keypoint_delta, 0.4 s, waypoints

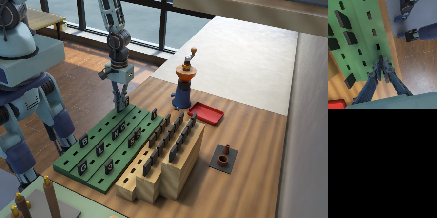R -134 646 918, -1 100 0, -91 -1 42, 8. Base. Camera 714, 4 58 81, 100 -7 0

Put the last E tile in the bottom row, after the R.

R512436476495500510505500490
